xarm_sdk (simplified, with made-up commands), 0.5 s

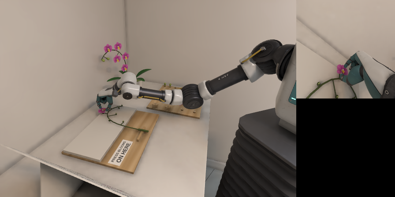R 610 -574 869, 18 -14 -97, 79 -57 23, 13, tips 15 27 124, 15 66 125, 7 43 74, -10 40 66, -22 39 59. Base. Camera 655 234 1333, -31 -83 -46, -94 34 2
arm.set_servo_cartesian([609.7, -574.3, 868.7, 166.8, 0.8, 54.1])
arm.set_gripper_position(113)
arm.move_thumb(15.3, 27.0, 124.2)
arm.move_index(15.0, 66.4, 125.4)
arm.move_middle(6.5, 43.1, 74.0)
arm.move_ring(-9.8, 40.3, 65.6)
arm.move_little(-21.6, 38.7, 59.3)
base.move(0.0, 0.0, 0.0)

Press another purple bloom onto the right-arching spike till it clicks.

arm.set_servo_cartesian([587.6, -523.4, 896.8, 170.0, 0.5, 69.8])
arm.set_gripper_position(114)
arm.move_thumb(14.6, 27.5, 124.2)
arm.move_index(14.8, 66.1, 125.3)
arm.move_middle(6.5, 43.3, 74.3)
arm.move_ring(-9.9, 40.2, 65.2)
arm.move_little(-21.4, 38.7, 59.3)
base.move(0.1, 0.0, 0.0)
